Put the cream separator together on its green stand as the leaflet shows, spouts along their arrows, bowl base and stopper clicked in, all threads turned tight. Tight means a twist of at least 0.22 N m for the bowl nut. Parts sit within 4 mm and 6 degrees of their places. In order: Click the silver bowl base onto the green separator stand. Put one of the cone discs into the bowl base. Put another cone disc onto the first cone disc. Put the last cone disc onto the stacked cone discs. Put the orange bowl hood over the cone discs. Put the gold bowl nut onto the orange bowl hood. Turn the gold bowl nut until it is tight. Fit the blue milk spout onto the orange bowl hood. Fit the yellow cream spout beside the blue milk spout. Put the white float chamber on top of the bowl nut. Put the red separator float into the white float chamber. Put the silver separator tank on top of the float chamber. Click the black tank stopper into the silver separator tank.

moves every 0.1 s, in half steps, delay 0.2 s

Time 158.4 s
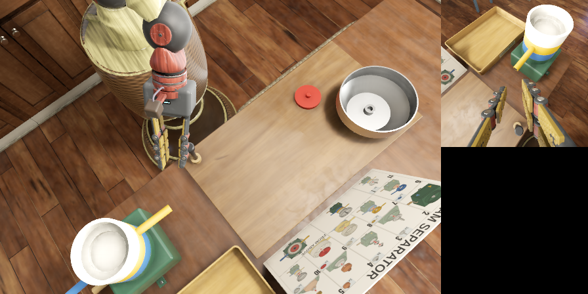C569 R459663303488583445401495515030e427538404

R606568581515482498500
R604568583513482497500
R604566581513480497500
R604566581515480498500
R606566581515480498500
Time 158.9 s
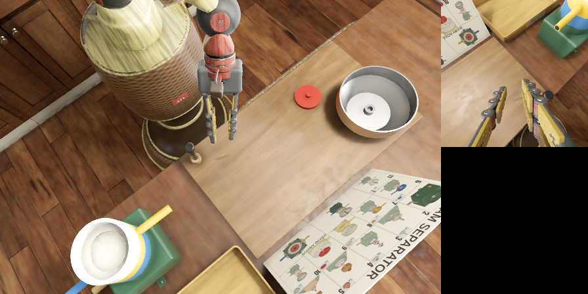C569 R485679324496588452400495499030e439541399

R606566581515480498500
R606566581513480497500
R605566579513482497500
R604566581513482497500
R606564581515480498500
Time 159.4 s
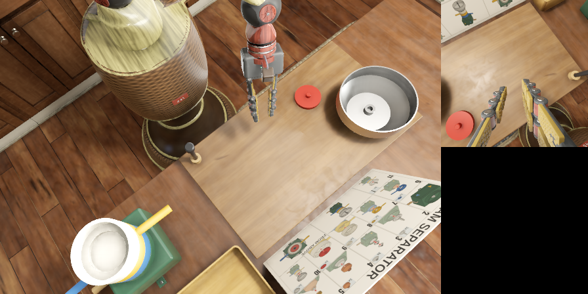C569 R511694346503592461402496482030e458547397

R604562581515480500500
R598556573513482499500
R584550563511486499500
R564538547509488498500
R545526531506492500500
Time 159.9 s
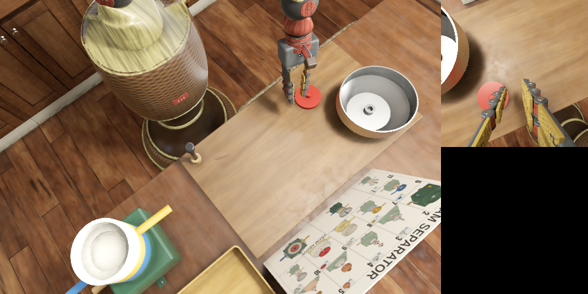C569 R535709366508596472406498467030e479558400

R525514515
R513506506502498499500
R504504499
hold
hold
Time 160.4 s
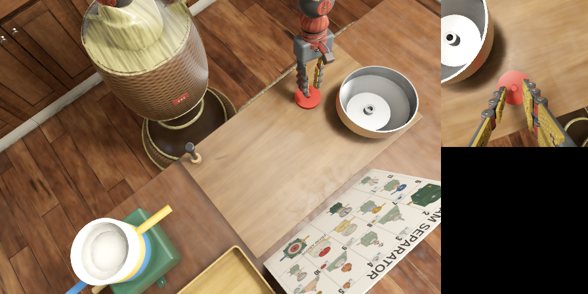C569 R545714374509597476408499462030e486562402

hold
R504514499
R504526499
R504536499
R504536499
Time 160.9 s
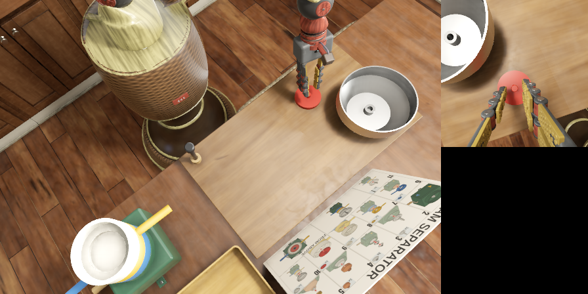C569 R545716374510597477408500461030e487563401

R504534499
R504528499498500499500
R502518499
hold
hold
